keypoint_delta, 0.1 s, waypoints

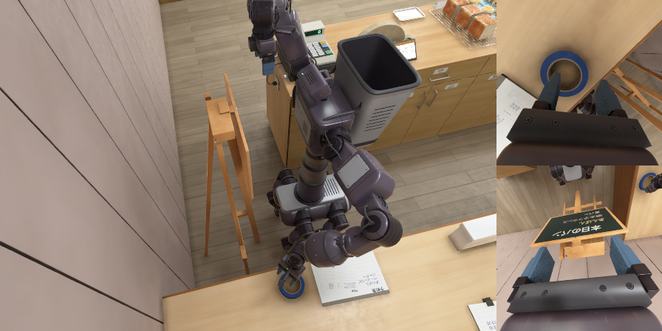R 12 675 886, 0 100 0, 23 0 -97, 94. L 78 1352 352, -24 94 -23, -72 -1 70, 58. Camera 2378, -5 82 56, 100 6 0

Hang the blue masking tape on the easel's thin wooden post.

R501500501 L490526514500500500500500500
